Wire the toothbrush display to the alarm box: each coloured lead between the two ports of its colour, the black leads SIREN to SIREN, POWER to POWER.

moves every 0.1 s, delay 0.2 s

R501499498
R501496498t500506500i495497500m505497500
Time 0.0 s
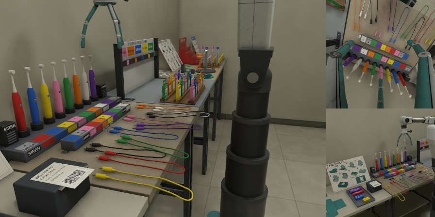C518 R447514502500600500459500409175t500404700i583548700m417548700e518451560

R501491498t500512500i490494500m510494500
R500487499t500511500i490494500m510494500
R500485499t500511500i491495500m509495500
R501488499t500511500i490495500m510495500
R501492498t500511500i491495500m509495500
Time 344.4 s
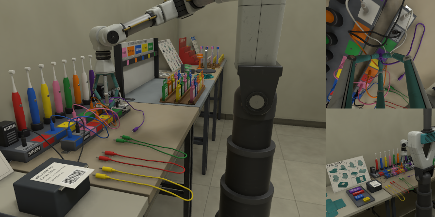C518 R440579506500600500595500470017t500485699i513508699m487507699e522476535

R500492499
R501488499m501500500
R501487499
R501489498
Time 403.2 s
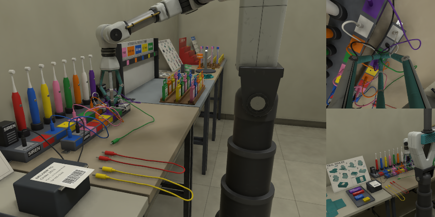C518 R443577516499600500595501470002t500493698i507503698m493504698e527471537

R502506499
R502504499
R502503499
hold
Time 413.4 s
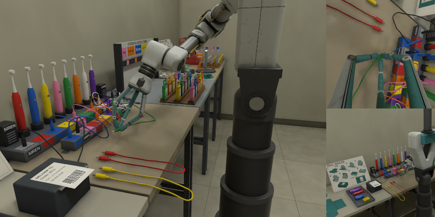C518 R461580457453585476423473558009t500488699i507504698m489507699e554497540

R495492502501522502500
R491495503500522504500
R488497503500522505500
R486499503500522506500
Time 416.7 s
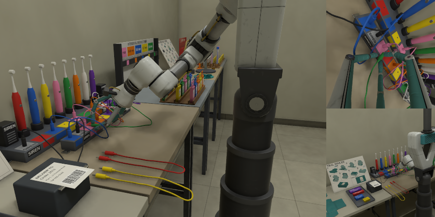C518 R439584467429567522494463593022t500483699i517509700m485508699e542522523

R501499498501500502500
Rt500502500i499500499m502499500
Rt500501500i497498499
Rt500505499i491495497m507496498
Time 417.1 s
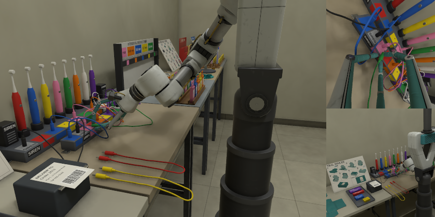C518 R439584467426563523496461592021t500484699i516509700m486508699e543524523

R500499499t500506498i489494497m508495497
Rt500505498m508496497
Rt500505498i489494496m508496497
Rt500506498i488493496m509495497
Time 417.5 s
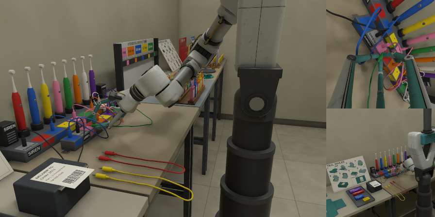C518 R439584467426563523496461592013t500489698i514508699m490505698e543524523

Rt500507498i487493495m510494496
Rt500508498i485492495m511494496
Rt500509497i484491494m512493495
R501499499m513493495
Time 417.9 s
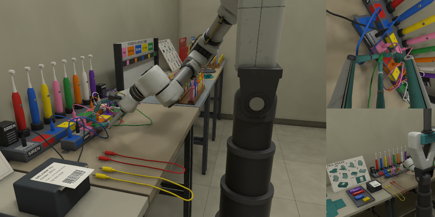C518 R439584467426563523496461592011t500490698i513507699m491505698e543524523

R501495499i483491494
R504491498
R513490495t500507498i486493495m510494496
R522490492t500505499i490494497m508495497
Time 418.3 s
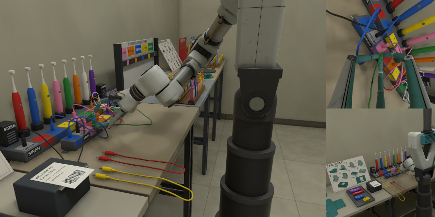C518 R439583467426563523496461592009t500490698i511506699m491505698e543523523

R526487491501497497500
R524481492503494493500
R514473495504491488500
R506468498506488485500e487472516
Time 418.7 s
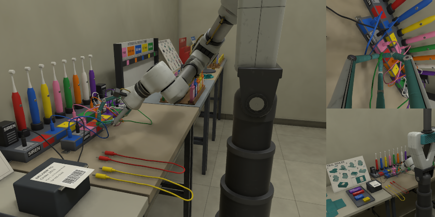C518 R447579464427565522492460591010t500489698i511506699m491505698e546523524

R500464499506487483500e480467516
R499463500506486483500e477465514
R498463499506486482500
R498464499507486482500
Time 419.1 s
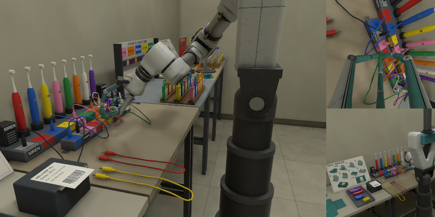C518 R449568464437576516471458586010t500489699i511506699m491505698e540513529

R497464499507486482500
R496467502506485482500
R488474513504485482500
R479484526503484483500e492465510
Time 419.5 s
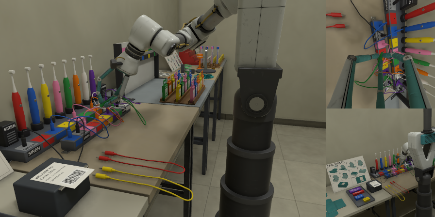C518 R448558464450586514451459577010t500489699i511506699m491505698e531502531

R469494539501484484500e498467511
R463501547500483484500e498471509
R460505551499483484500
R459506552499482485500
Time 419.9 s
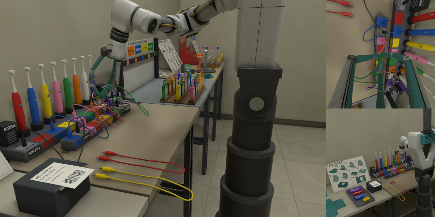C518 R440555476468595508428471562010t500489699i511506699m491505698e528491534

R458506552499482485500
R459506551500482485500t500508497i489494495m510495496
R461506548500483486500t500509497i487493495m512494496
R464506544500485488500t500510497i486492494m513493495
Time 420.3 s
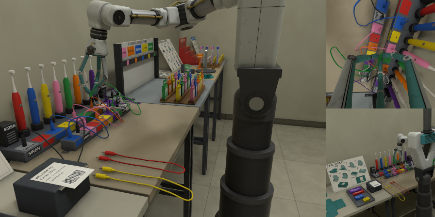C518 R428557492484599502413485548010t500489699i511506699m491504698e520486531

R473504534500488491500
R482502523501492494500i486491494
R491500512501496497500m514493495
R497499505501498499500t500505498i491494496m509496497
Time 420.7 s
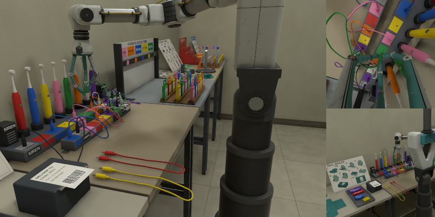C518 R417560507499600499405499531009t500490698i511506699m491504698e509484524

hold
hold
Rt500506498
hold
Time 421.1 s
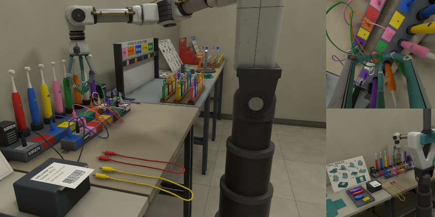C518 R416560508500600500404500529010t500489698i511506699m491505698e507484523

hold
R501503499t500505498i492495497m507497497
R501509499t500504499i493496498m506497498
R502520499i494496498m506498498e499505498
R502528500t500503499m505498498e499510497
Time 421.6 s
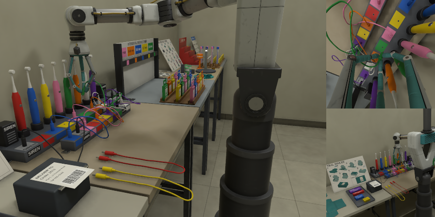C518 R416562509500600500404500530010t500489698i511506699m491505698e507485523

R502531501e499512496
R502530501i494497498
R502525500m504498499
R501519499i495497498
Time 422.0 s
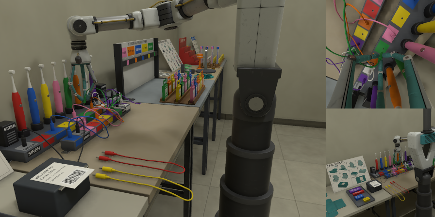C518 R416572509500600500404500530011t500488698i511506699m491505698e507488522

R501513499
R500509498
R499503496
R498500493
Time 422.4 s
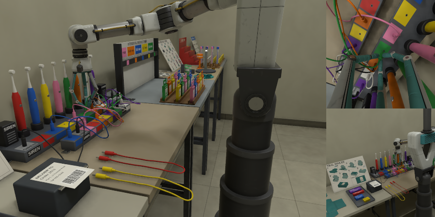C518 R416578509500600500404500530010t500489698i511506699m490505699e507491521

R497499492i495497498m506497497
R496499491t500504499i495496498m507497497
R496500491i494496498
R496500491t500505499
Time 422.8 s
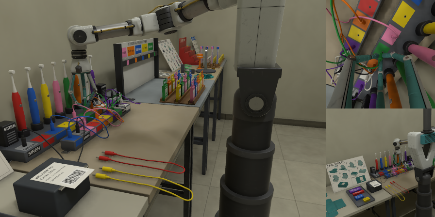C518 R415578507500600500404500530009t500489698i510506698m491504698e506491520

R497500493i493496498
hold
hold
hold
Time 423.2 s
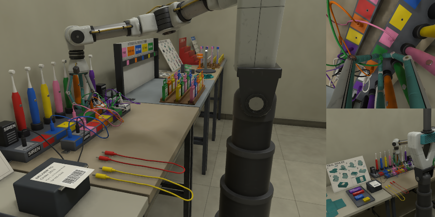C518 R414578505500600500404500530009t500489698i510506699m492504697e505491518

R501499499t500507498i491495496m508496498
R502500500t500510497i486492494m512494496
R502501500m513493496
R502503500t500510496i486492494
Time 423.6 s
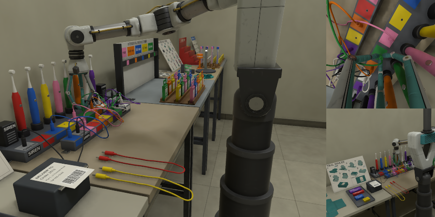C518 R414578506500600500404500530008t500489698i510506699m492504698e505491519

R502504499
R502505499
R502506498
R502507499
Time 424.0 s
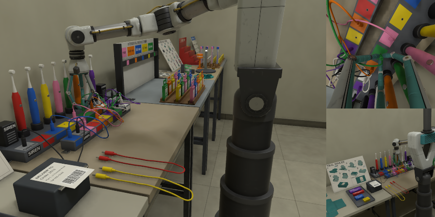C518 R414578506499600500404499530008t500490698i510506699m492505698e505492519

hold
R503507499
hold
hold
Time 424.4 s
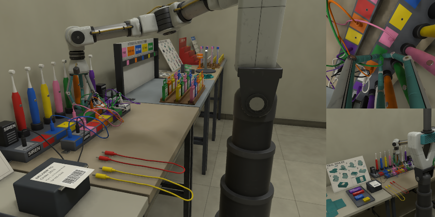C518 R414578506499600500404499530008t500491697i510506699m492505698e505492519

hold
R505504501499500505500t500515495i478487490m520488491
R507503502498500510500t500517494i476485489m522487490
R508504502498500510500i476485488
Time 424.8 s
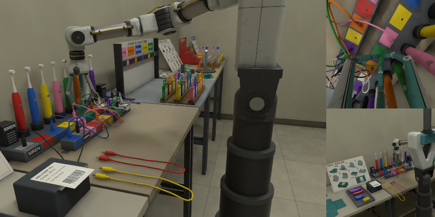C518 R414578506498600500404498530007t500491697i510506699m492505698e506492519

R506506500
R503508499
R502510498
R503511499
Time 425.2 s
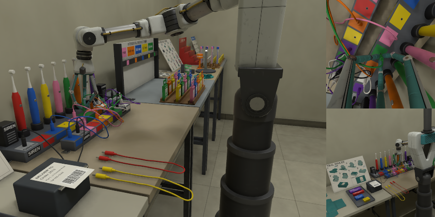C518 R415578506489599498405490530007t500491697i510506699m492505698e512493524

R503513499
hold
R503512499
R503509499
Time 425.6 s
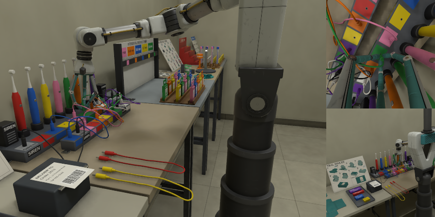C518 R415579506488599498405489530007t500492697i510507699m493505697e512494524

R503506499
hold
R502506499
hold
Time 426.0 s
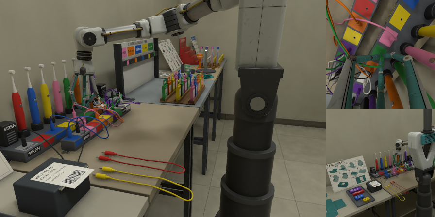C518 R415578506489599498405490530007t500492697i510507699m493505698e513493524

hold
R503501499
R503494499
R502484501500500497500e496489501
R501472502501500496500
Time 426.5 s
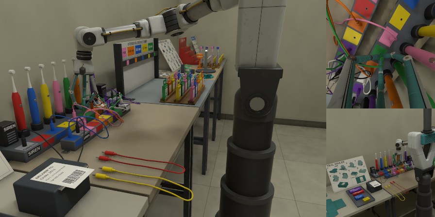C518 R415578506489599498405490530007t500491697i510506699m492505698e513493525

R501462503501500494500t500511497i483490493m515491494
R501461503502500493500
R501467503502500493500
R501475501501500494500
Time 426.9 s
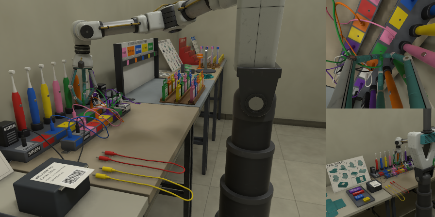C518 R416568508495600499405495530008t500490698i510506699m492504698e510487524

R501485500
hold
hold
hold
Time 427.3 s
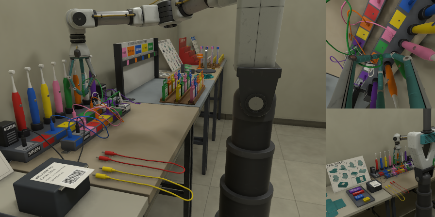C518 R416562508500600500404500530008t500490698i510506699m492504698e507484523

hold
R500503498t500510496i485490493m514492494
R499508497t500508497i488492495m511494495
R498518495t500506498i490493496m509495497
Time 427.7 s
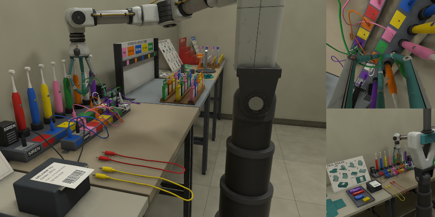C518 R416562508500600500404500530008t500490698i510506699m492504698e507484523

R496526493t500505499i491494497m508496498
R496530492t500505499i492495497m507497498
R496529493501500501500t500504499i493495498m506497498
R498523495e496508494
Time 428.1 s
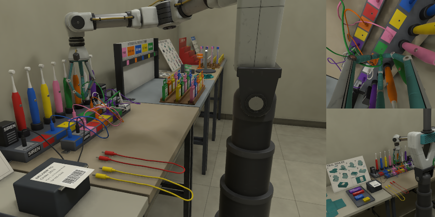C518 R415570507501600500405501530009t500490699i510506699m491505699e505488520

R500518496i493496498
R501512498
R501509499m505497498
Ri494496497
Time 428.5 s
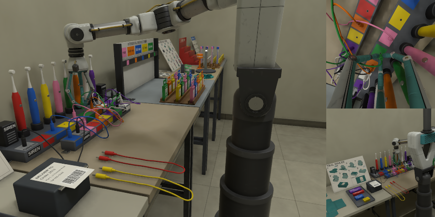C518 R414577506500600501404500530009t500489699i510506699m491505699e504491519

R502502499t500504499
R503501499i493495498m506497498
R503501500t500505499i492495498m507497498
R503501500t500506498i491495497m508496497
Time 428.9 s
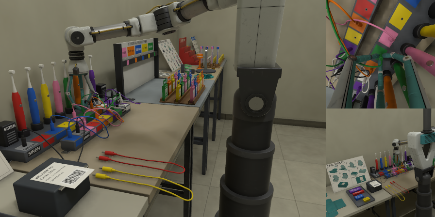C518 R414579506499600501405499530009t500489699i510506699m491504699e505491519

hold
hold
hold
hold
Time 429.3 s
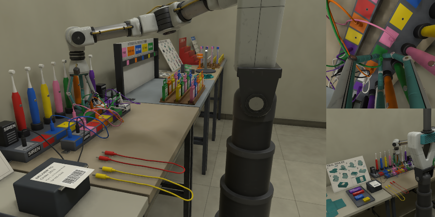C518 R414579506499600501404499530008t500490698i510507699m491505699e505491519

R501501499t500509497i487492495m512493495
Rt500511496i485490494m514492494
R501503499
R501504499m514492494
R502505499
R503506499
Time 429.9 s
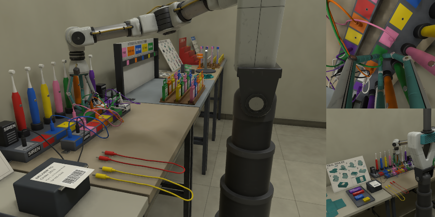C518 R414579506499600501405499530008t500491698i510507699m492504698e505492519

R503507499
R503508499
hold
hold
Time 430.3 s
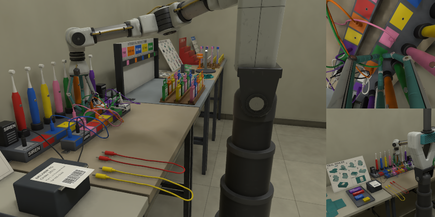C518 R414580506499600501405499530008t500491698i510507699m492504698e505492519

R502501499t500509497i487491494m512493495
R502499499t500502499i494495497m505497498
R501498499t500495501i502500500m497502501
Rt500494501i504502501m494504501
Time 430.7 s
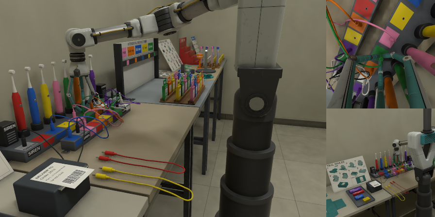C518 R414580506499600501405499530008t500490698i510507699m492504698e505492519

R500499498t500494501i504502501m494504501
R500497498t500497501
R500491498m499501500
R501485499
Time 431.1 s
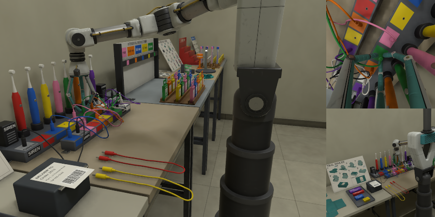C518 R414580506500600501405500530021t500483699i514508700m485508700e505492518

R501483499
R501485499
R501490499
hold
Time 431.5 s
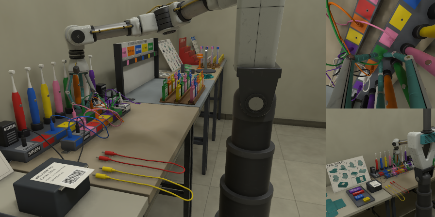C518 R414576506500600501404499530021t500483700i514508700m485509699e505490519

hold
Rt500504500i497498500m502499500
Rt500506500i495497500m504497500
Rt500506500
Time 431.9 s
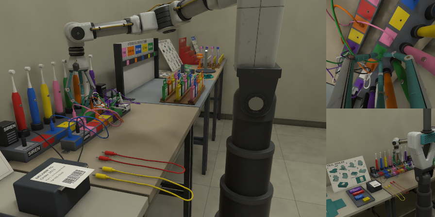C518 R414575506500600501404499530021t500483700i514508700m485509699e505490520

Rt500506500i495497500m504498500
Rt500506500i495497500m504498500
Rt500506500i495497500m504498500
Rt500500499i500499499m504498500
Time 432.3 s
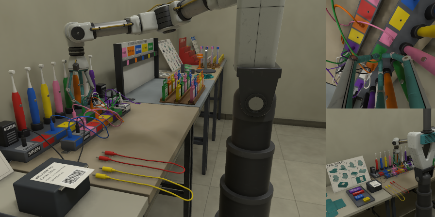C518 R414575506500600501405499530007t500491700i508505700m490506699e505490520

Rm501500500
Rt500507498i492495497m505497498
Rt500513496i486492495m510494495
Rt500511497
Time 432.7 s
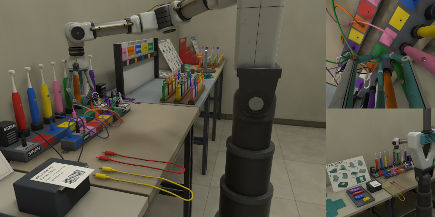C518 R414575506500600501404499530004t500492700i508505700m493504700e505490520

Ri488492495
hold
R501502499
R501505499
R501510498
R502514498t500511496i487491495m511494496
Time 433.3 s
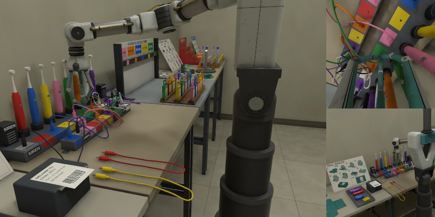C518 R414575506499600501404499530002t500494700i507505700m493504699e505490519

R503516499t500512496i486490494m512493495
R503517500t500513495i484489493m514492494
R503517500
R503518499t500512496
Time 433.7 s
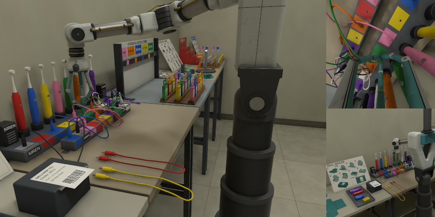C518 R414576505498600501405498530002t500495699i506506699m493504699e505491519

Rm514492495
hold
R502510499
R502507499
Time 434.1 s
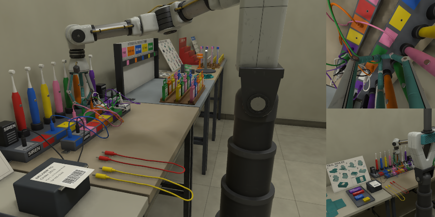C518 R414577505499600501405498530001t500495699i506505699m493503698e505492519

R501505500
R501504499
hold
R502504499
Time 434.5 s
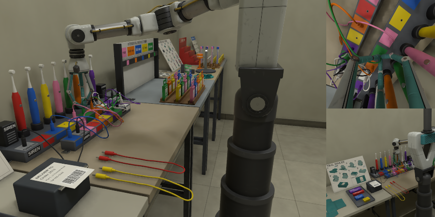C518 R414577505499600500405499530001t500495699i506504699m493503698e505491519

hold
hold
R501501499t500512496i486490494m514493495
R501499499t500506497i491494496m509496497
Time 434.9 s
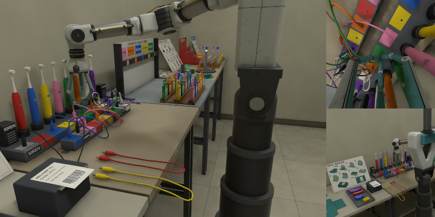C518 R414577505499600501404499530001t500495699i506504699m493503698e505491519

R501498499t500496499i501499499m499501499
Rt500489500i508504500m493505500
Rt500489501i509504501m492505501
Ri508504501
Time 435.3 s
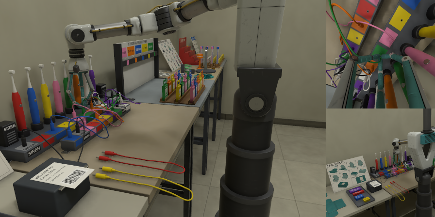C518 R414577505500600500404500530013t500487699i511507699m488506698e505491519

Rt500498500i503501500m498501501
R501497499
R501492499500499500500
R501484499500497501500
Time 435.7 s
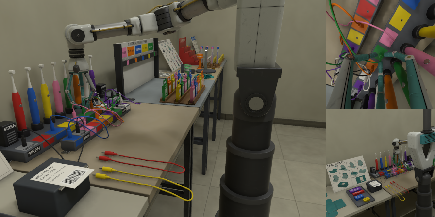C518 R414576505500600501404500530022t500483699i515509699m485508700e505491519

R501469499500492501500e502484507
R502455498501488502500
R503445496502484502500
R505442493502482503500
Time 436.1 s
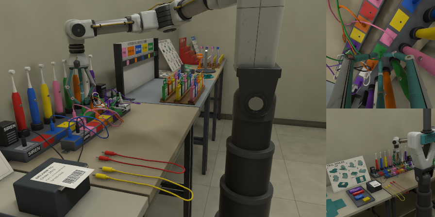C518 R414568506498600501403498522022t500483699i515509699m485508700e506487522

R508452488503479502500
R512466484503478502500
R515481478504477502500
R517491475504478502500e509495508
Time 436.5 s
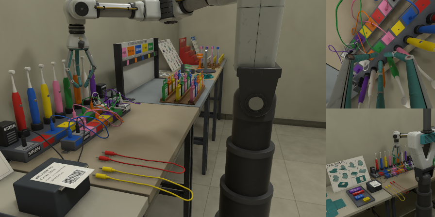C518 R417550502494600503400494495022t500483699i515509699m485508700e509480526

R518497474505478502500
R518500473505478502500
R518501474505478502500
R518501474505477502500
